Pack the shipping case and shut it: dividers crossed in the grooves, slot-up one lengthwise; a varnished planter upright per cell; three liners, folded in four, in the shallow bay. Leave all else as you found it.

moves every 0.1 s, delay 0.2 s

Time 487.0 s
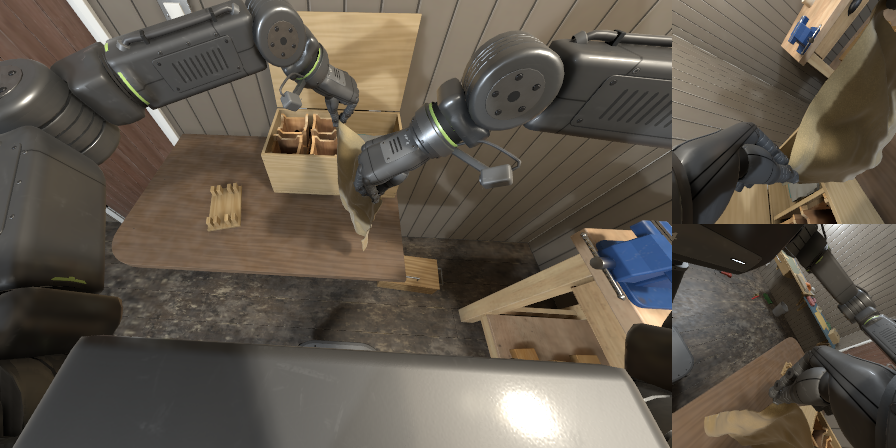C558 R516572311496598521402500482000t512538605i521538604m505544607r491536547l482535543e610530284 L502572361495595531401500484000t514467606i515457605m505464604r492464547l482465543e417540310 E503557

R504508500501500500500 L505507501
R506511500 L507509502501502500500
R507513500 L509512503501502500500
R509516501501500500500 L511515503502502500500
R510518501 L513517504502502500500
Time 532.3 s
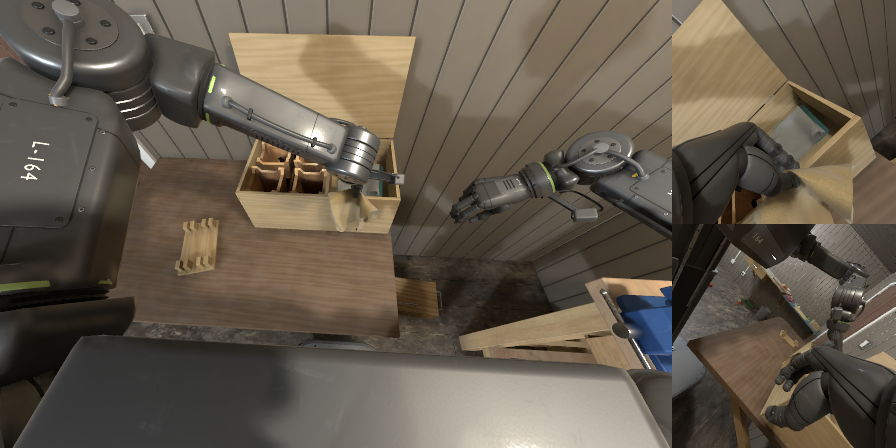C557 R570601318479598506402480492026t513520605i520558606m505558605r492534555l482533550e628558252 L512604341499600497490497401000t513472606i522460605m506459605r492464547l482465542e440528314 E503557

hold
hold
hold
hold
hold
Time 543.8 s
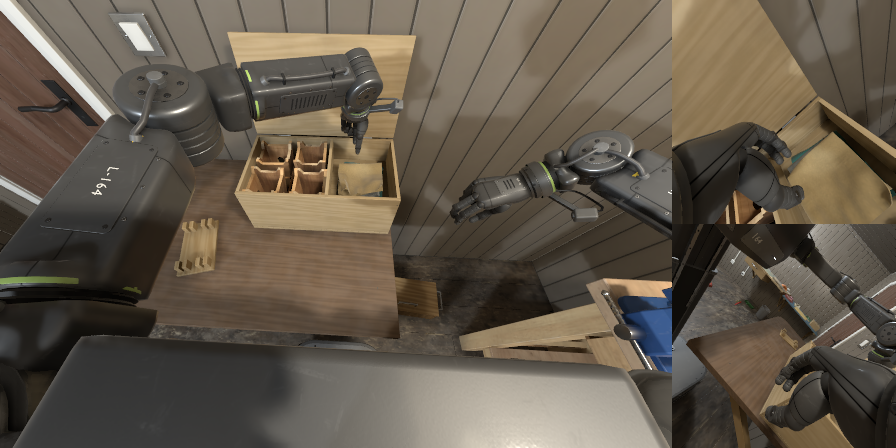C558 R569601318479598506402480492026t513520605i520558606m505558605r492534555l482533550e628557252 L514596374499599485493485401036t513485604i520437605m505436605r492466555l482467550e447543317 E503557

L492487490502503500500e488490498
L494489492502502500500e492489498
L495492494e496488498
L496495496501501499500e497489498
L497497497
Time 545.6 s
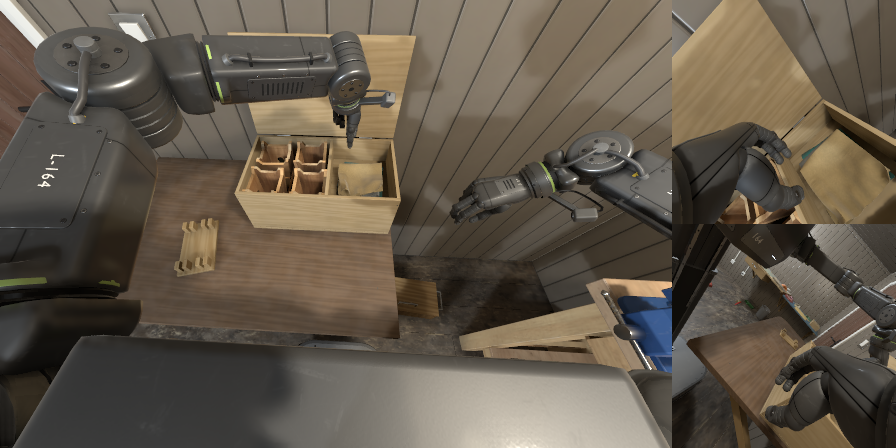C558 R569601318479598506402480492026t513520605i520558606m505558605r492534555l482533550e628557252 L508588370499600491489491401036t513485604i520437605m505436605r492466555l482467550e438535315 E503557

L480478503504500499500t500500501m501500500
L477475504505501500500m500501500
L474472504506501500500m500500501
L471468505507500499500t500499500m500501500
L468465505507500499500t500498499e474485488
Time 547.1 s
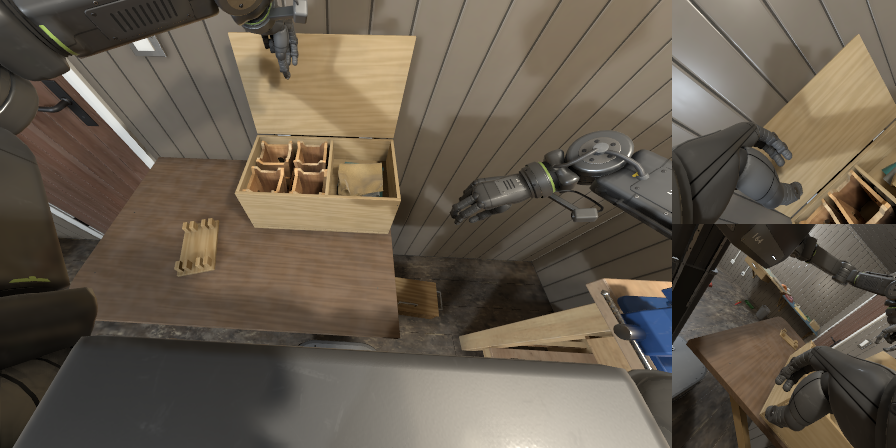C558 R570601318479598506402480492026t513520605i520558606m505558605r492534555l482533550e628557252 L472550382503598520488520403028t513481604i520440605m505440605r492466555l482467550e410523302 E503557

L460477520508500499500
L460478520508500499500
L462480521508500499500
L465484522507500499500e495502498
L471491524
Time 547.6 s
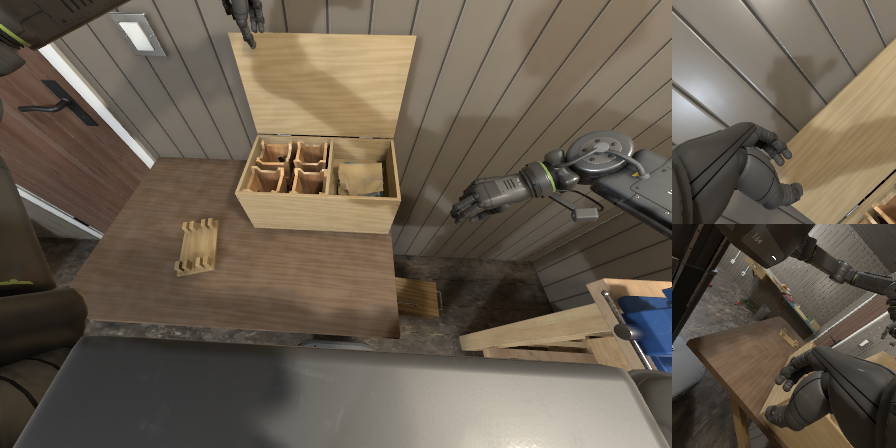C558 R570601318479598506402480492026t513520605i520558606m505558605r492534555l482533550e628557252 L457542390504595529488530405030t513482604i520439605m505439605r492466556l482467550e404525299 E503557

L478498526504499500500
L487505526
L493508524
L497509519
L498508515
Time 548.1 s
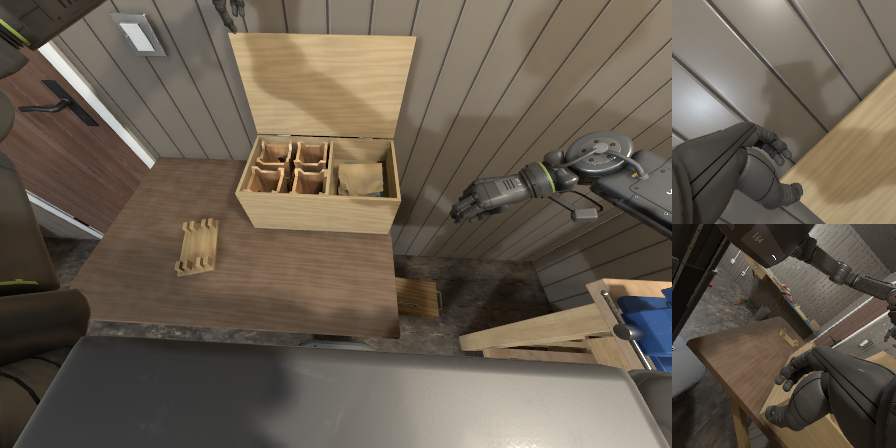C558 R570601318479598506402480492026t513520605i520558606m505558605r492534555l482533550e628557252 L449542402504594534488534407030t513482604i520439605m505439605r492466556l482467550e406527301 E503557

L499506511
L499504507
L499501504
L499500501
hold
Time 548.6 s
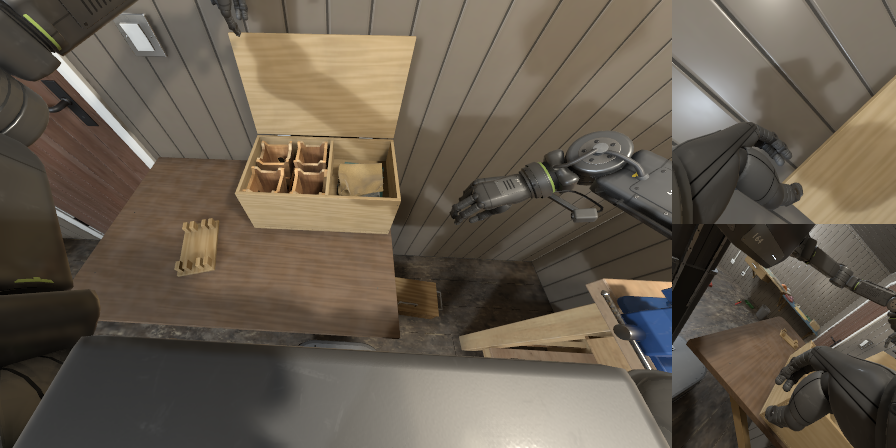C558 R570601318479598506402480492026t513520605i520558606m505558605r492534555l482533550e628557252 L449544406504594534489534407030t513482604i520439605m505439605r492466556l482467550e410528304 E503557

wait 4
L500500499
hold
hold
R498498500
R492494504502501504500
R482484512505502509500
R469471522508504517500
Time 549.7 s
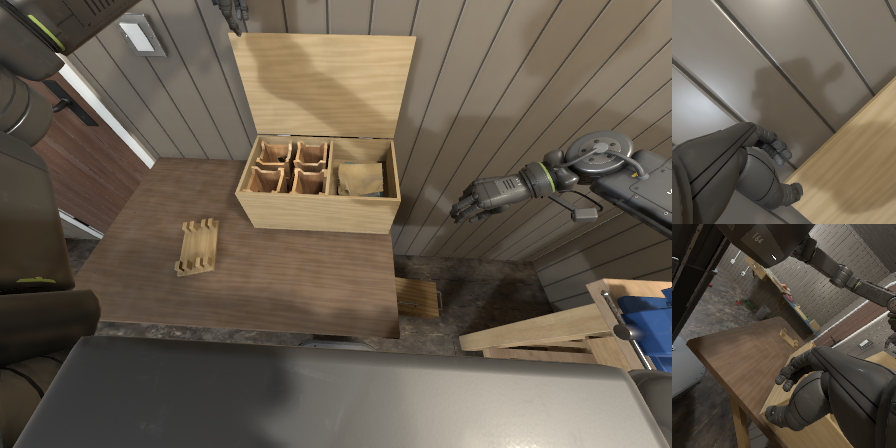C558 R569601319478597506403479492026t513520605i520558606m505558605r492534555l482533550e628557252 L449544406504594534489535407030t513482604i520439605m505439605r492466556l482467550e410529304 E503557

R456455532511507524500e495502519
R446438542513510531500e493497526
R441421549513514536500e491492531
R441407554512518539500e488488536
R445398558508523540500e485485539
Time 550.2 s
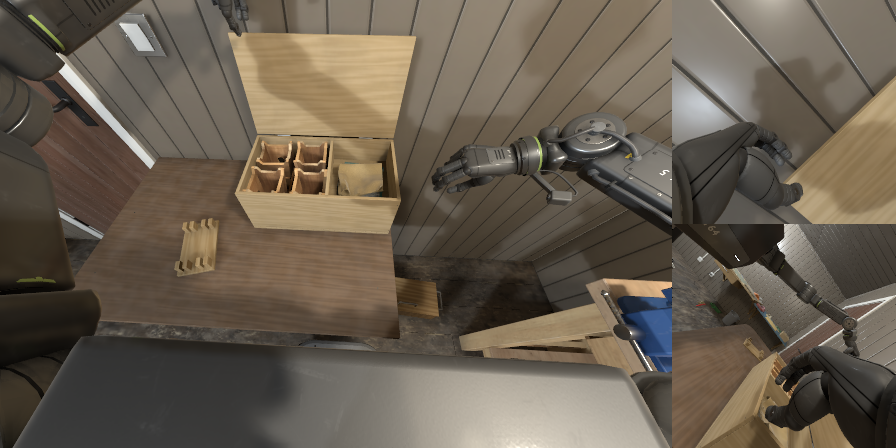C558 R551581333449583523415448497026t513520605i520558606m505558605r492534555l482533550e625557260 L449544406504594534489535407030t513482604i520439605m505439605r492466556l482467550e410529304 E503557

R451395560503527539500e482479541 Le502500502
R457400560496531535500e478472541 Le502500502
R463412556489533529500e475463539
R467431550481534520500
R470453541474533510500e470453531
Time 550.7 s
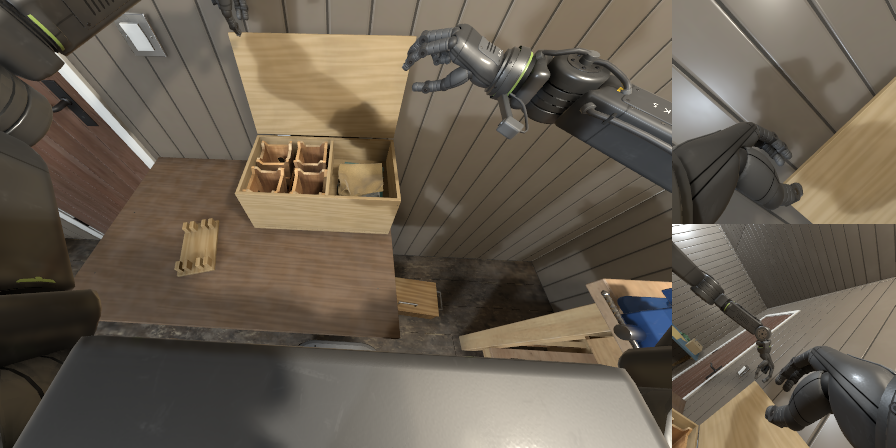C558 R529536361429548551459412525026t513520605i520558606m505558605r492534555l482533550e618547276 L449544406504594534489535407030t513482604i520439605m505439605r492466556l482467550e410528304 E503557

R472474528469532500500e467449526
R475493513466529491500e466447519
R480508496464526483500e466446512
R486516481464522478500e466445505
R492519468465518475500e467447499
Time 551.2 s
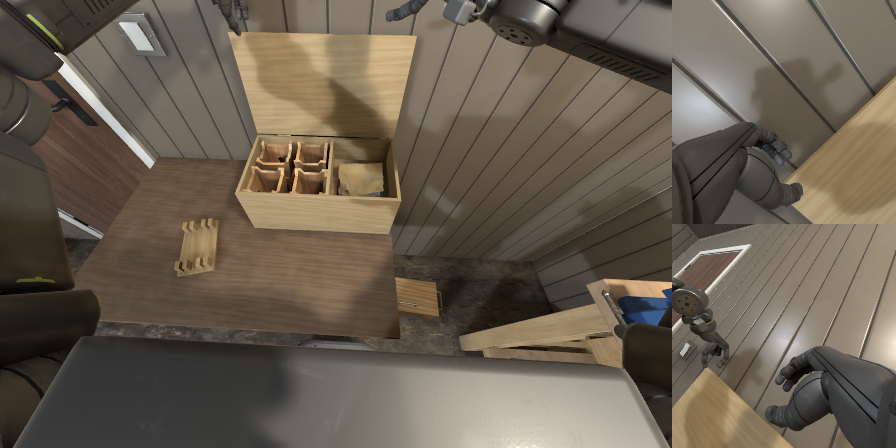C558 R519530370454574549476437574026t513520605i520558606m505558605r492534555l482533550e606526286 L449544406504594534489535407030t513482604i520439605m505439605r492466556l482467550e410528304 E503557

R498519461467514475500e469452495
R502516458471511476500e472460493
R505511460476508479500e476467493
R506507467481506483500e481475494
R505504476487504488500e486483496
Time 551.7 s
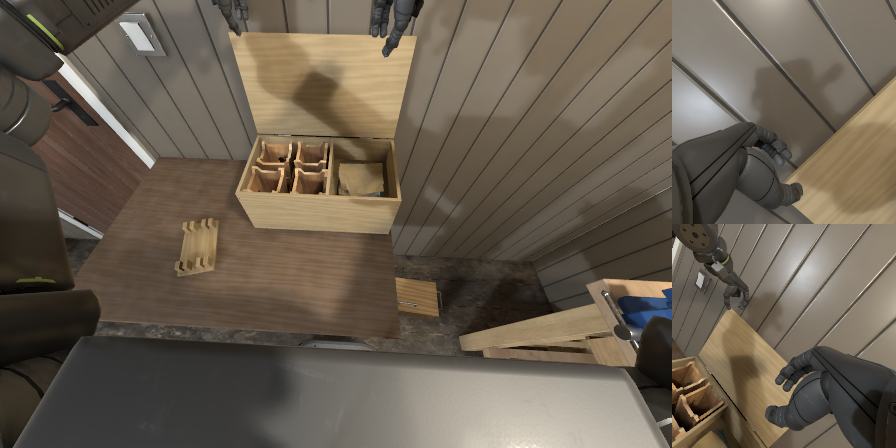C558 R519537356487597520478477595026t513520605i520558606m505558605r492534555l482533550e595507284 L449544406504594534489535407030t513482604i520439605m505439605r492466556l482467550e410528304 E503557

R503502486492502493500
hold
hold
hold
hold
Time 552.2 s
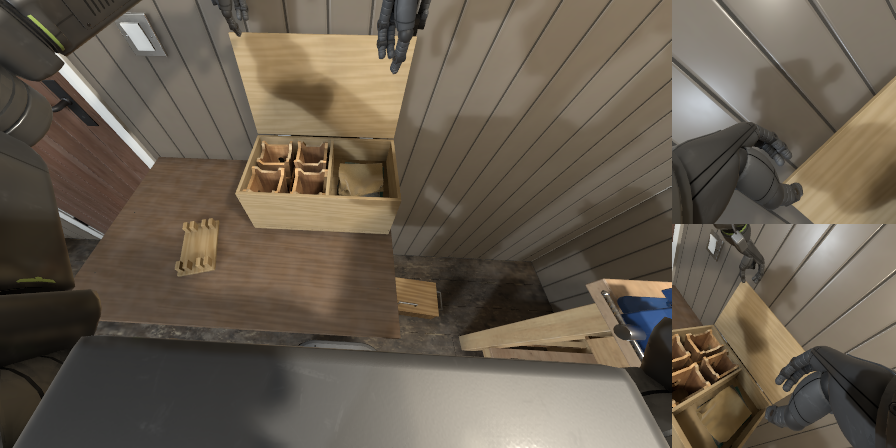C558 R521539349498600508479492597026t513520605i520558606m505558605r492534555l482533550e591503282 L449544406504594534489535407030t513482604i520439605m505439605r492466556l482467550e410529304 E503557

hold
R501499498
R502499498
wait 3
L501500499
L501502501
L501504503
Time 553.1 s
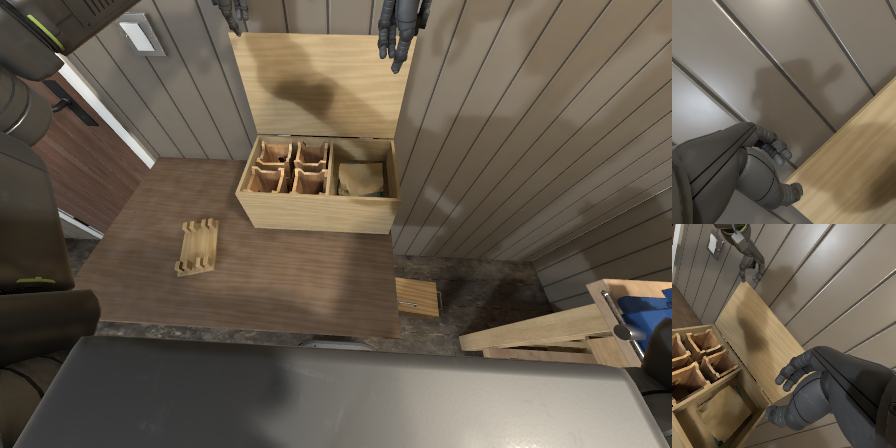C558 R521538349498600508479492597026t513520605i520558606m505558605r492534555l482533550e591503282 L449545406504594534489535407030t513482604i520439605m505439605r492466556l482467550e410529304 E503557

L502506504
L502508504i500501500m500501500
L501510503i500501500m500499500
L501511502t500496500i500502500m500502500r500500499
L501512502500501500500t500499500i500501500m500501500
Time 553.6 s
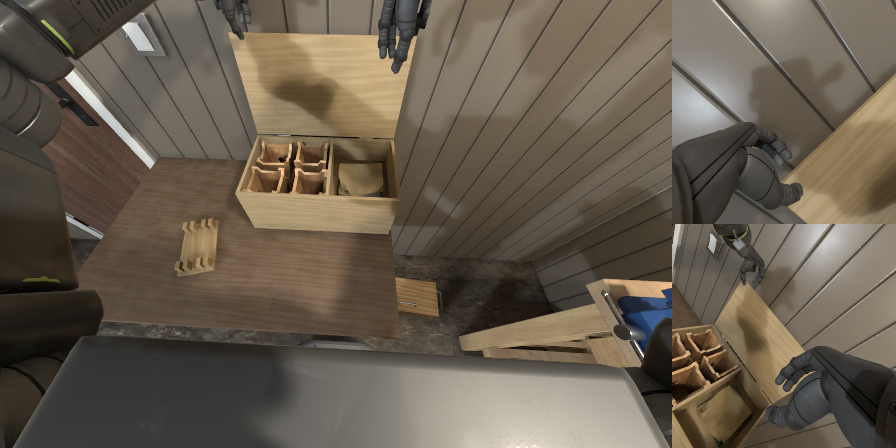C558 R521538349498600508479492597026t513520605i520558606m505558605r492534555l482533550e591503282 L449548408504594534489535407030t513482604i520440605m505439605r492466556l482467550e412530305 E503557

L501513502t500497500i500502500m500502500
L501512502t500501500i500501500m499500500
L501511501i500499500m500501500
L501509500i500499500
L501507500
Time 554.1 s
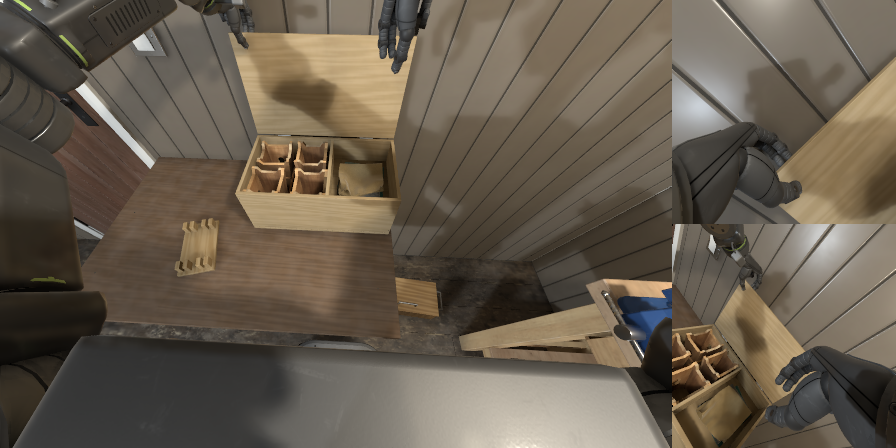C558 R521538349498600508479492597026t513520605i520558606m505558605r492534555l482533550e591503282 L449553410504594534488534407027t513480604i520441605m505441605r492466555l482467550e412533306 E503557

L501505499
Lm500499500
hold
hold
hold
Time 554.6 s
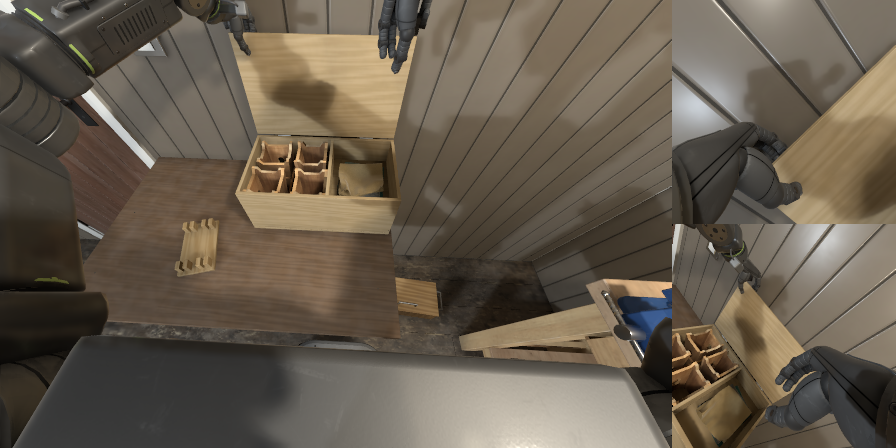C558 R521538349498600508479492597026t513520605i520558606m505558605r492534555l482533550e592503282 L449555410504594534488534407027t513481604i520441605m505440605r492466555l482467550e412534306 E503557

hold
hold
L501498499
hold
hold
L501499498
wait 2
R500500499 L500499497t500499500i500501500m500502500e502497501
R499500500 L500499495t500496500i500502500
R498499501 L500499492501500500500t500499500
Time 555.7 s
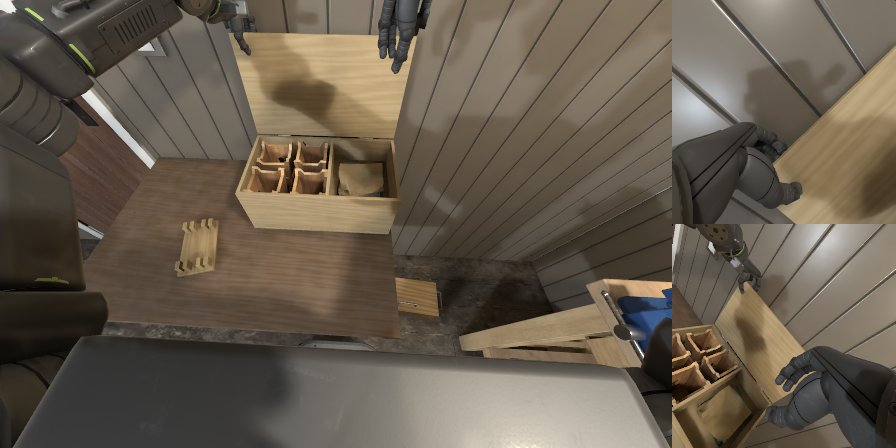C558 R521538349498600508479492597026t513520605i520558606m505558605r492534555l482533550e591503282 L450555410504594534488534407027t513480604i520441605m505441605r492466555l482467550e412533306 E503557

R496499502500501500500m500501500 L499499491t500498500m500501500
R494499503 L499499490501499500500t500492498i499505499m500504499r500500499l500500499
R492499504i500501500 L499499490501499500500t499500500i500501500m500501500r500500501l500500501
R491499506501501500500 L500499489502500500500t500494499i500504499m500503499r500500499l500500499
R489499508 L500499490t501489497i499506498m500505498r500500498l500500498
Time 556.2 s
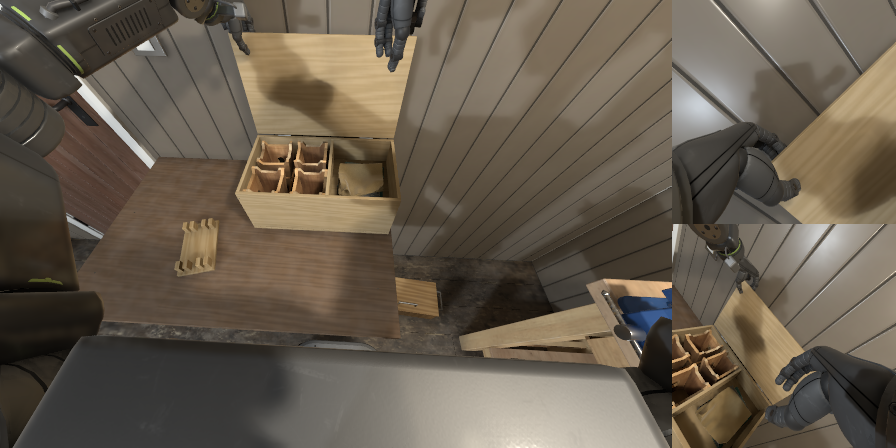C558 R519538351498600508480492598027t513520605i520559606m505559605r492534555l482533550e589503283 L449555407504593535489536407017t513474603i519444605m505444605r492466555l482467549e409532304 E503557

R487499509500501500500 L500499490t502484495i499508498m500507497l501500498
R486499511500502500500t500499500 L500499490501500499500t501490496m500505498r500500498l501499498
R485499512 L500499490t499511503i501497501m500496502r500500502l500500501
R484499512501502500500i500501500m500501500 L500499489501500500500t499514504i501496502m500495503r500500502
R484498512 L500499489501500500500t499514504i501495502l500501502
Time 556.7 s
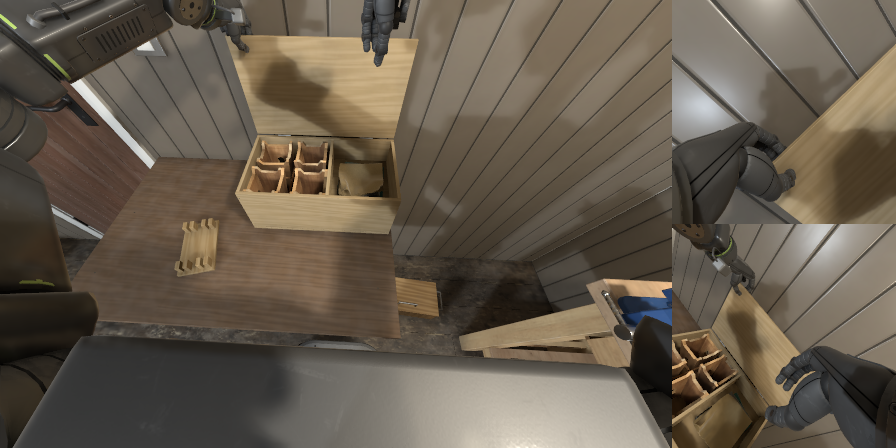C558 R513538356499600508482492598028t513519605i520559606m505559605r492534555l482533550e583502287 L449555403505593537489538408011t513470603i519447604m505447604r492467554l482467548e405533302 E503557

R484499512501502500500 L500500488502500500500t500504501i500498501m500499501r500500501
R484499512 L500500486t500499500l500500501
R484498512500502501500t500499500e477500509 L500500484502500500500i500501499
R484498512 L500501482502500500500
R484498512500502500500i500501500m500501500 L500502480503500499500
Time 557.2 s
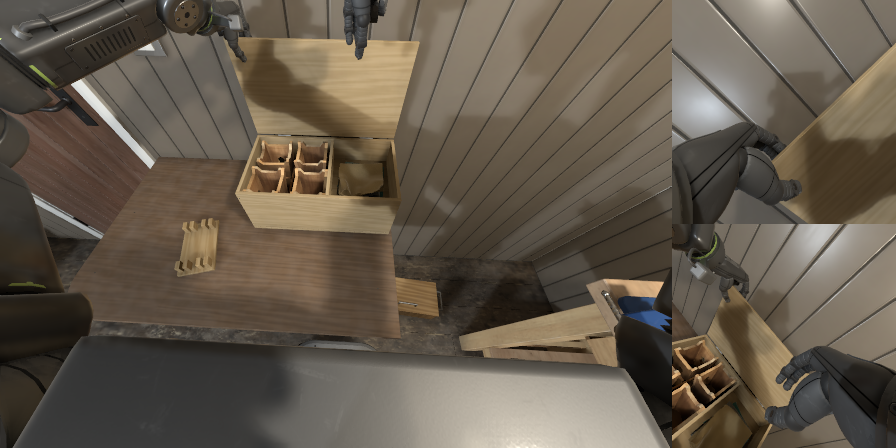C558 R507538361499600508484492598029t513519605i520560606m505560605r492534555l482533550e575502291 L449555399505592539489540409021t513477605i520444606m505444606r492467555l482467550e401533299 E503557

R484499512 L500502478503500499500i500501500e486501488
R484499513501502500500t500499500 L499503477503500500500
R484500513 L499504476503500500500
R485501513501502501500 L500505476503500500500
R486503513 L500505476503500499500
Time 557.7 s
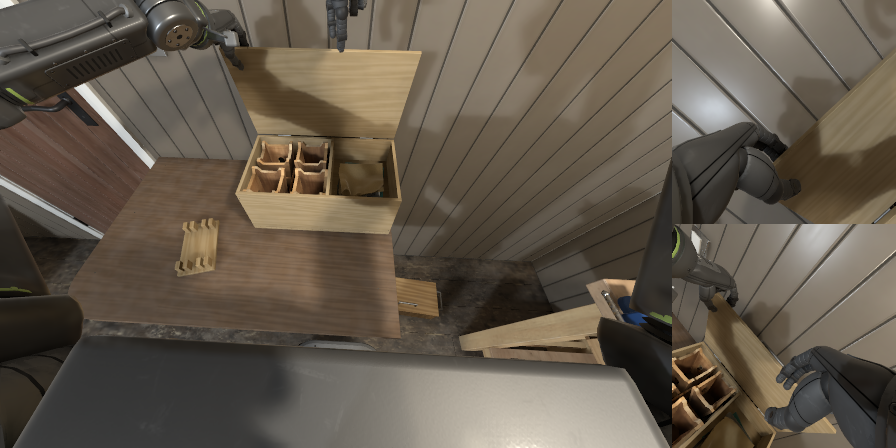C558 R500538367499600508487492599031t513518605i520561606m505561605r492534555l482533550e565503295 L448556391505590543489544411020t513477605i520445605m505445606r492467555l482467550e395534293 E503557

R487505514 L500506477503500500500
R489506514 L500507477503500500500
R491508514 L500508478503501500500t500498499
R492509513 L500508479503501499500
R494510512 L500508480503500499500
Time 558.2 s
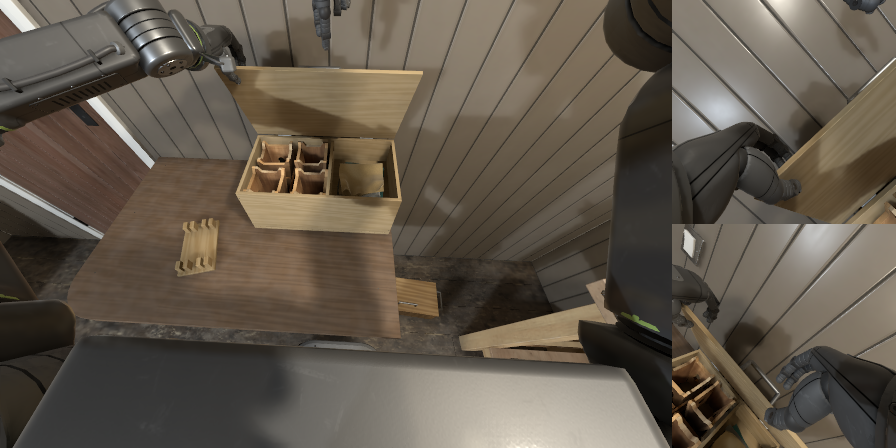C558 R494540373499600508488492599031t513517605i520561606m505561605r492534555l482533550e557507298 L448559382506588548489548413020t513478605i520445605m505445606r492467555l482467550e389538287 E503557

R495510510 L501507482
R497508509 L501507484502500500500
R498507507 L501506486t500498500
R498505506 L501504489
R499504504 L501503491501500500500t500497500
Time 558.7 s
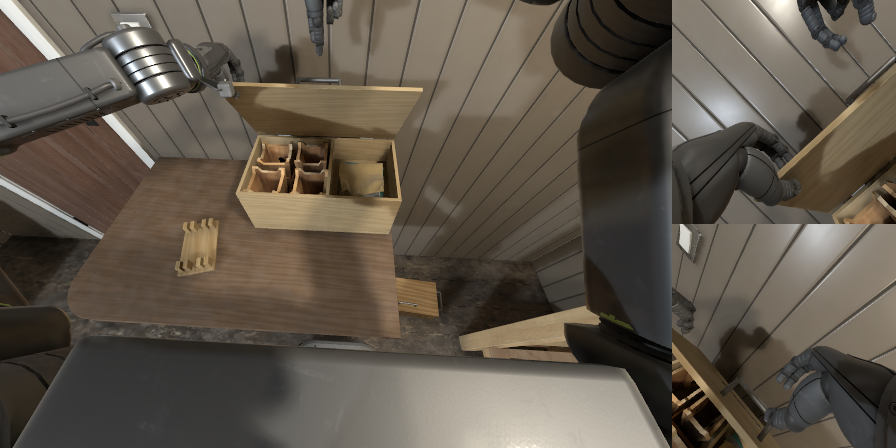C558 R492544378499600508488491599031t513517605i520561606m505561605r492534555l482533550e553510301 L448563375506586551490551415020t512477604i520445605m505445606r492467555l482467550e385541283 E503557

hold
R501501500 L501501496501500500500
R501500499
hold
Lt500498499
